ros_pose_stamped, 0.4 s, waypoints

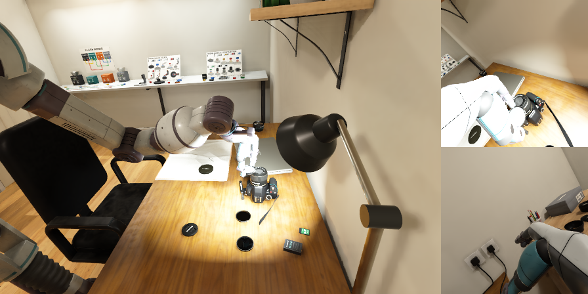R 460 -578 916, 88 32 -35, 39 -90 17, 119, tips 21 -14 152, 30 130 154, 6 130 155. L 716 204 898, -1 -6 -100, -65 -75 5, 32, tips 22 -21 153, 22 -91 154, 9 -55 79. Base. Camera 571 -462 1348, 7 88 -47, 99 -13 -9
right_pose: {position: {x: 0.4596, y: -0.5777, z: 0.9162}, orientation: {x: -0.793, y: -0.215, z: -0.568, w: 0.047}}
right_gripper: {position: 0.1190}
right_thumb: {thumb_x: 0.0213, thumb_y: -0.0136, thumb_z: 0.1519}
right_index: {index_x: 0.0299, index_y: 0.1296, index_z: 0.1536}
right_middle: {middle_x: 0.0057, middle_y: 0.1303, middle_z: 0.1545}
left_pose: {position: {x: 0.7155, y: 0.2036, z: 0.8975}, orientation: {x: 0.937, y: -0.349, z: 0.006, w: 0.031}}
left_gripper: {position: 0.0321}
left_thumb: {thumb_x: 0.0217, thumb_y: -0.0206, thumb_z: 0.1533}
left_index: {index_x: 0.0218, index_y: -0.0908, index_z: 0.1544}
left_middle: {middle_x: 0.0086, middle_y: -0.0554, middle_z: 0.0788}
base: {forward: 0.0000, left: 0.0000, turn_left: 0.000}

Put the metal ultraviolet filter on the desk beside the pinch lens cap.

right_pose: {position: {x: 0.4598, y: -0.5777, z: 0.9161}, orientation: {x: -0.793, y: -0.215, z: -0.568, w: 0.047}}
right_index: {index_x: 0.0300, index_y: 0.1295, index_z: 0.1536}
left_pose: {position: {x: 0.6257, y: 0.1348, z: 0.8775}, orientation: {x: 0.843, y: -0.538, z: 0.007, w: -0.011}}
left_gripper: {position: 0.0168}
left_thumb: {thumb_x: 0.0214, thumb_y: -0.0318, thumb_z: 0.1523}
left_index: {index_x: 0.0228, index_y: -0.0798, index_z: 0.1525}
left_middle: {middle_x: 0.0085, middle_y: -0.0554, middle_z: 0.0796}
base: {forward: 0.0000, left: -0.0002, turn_left: 0.000}
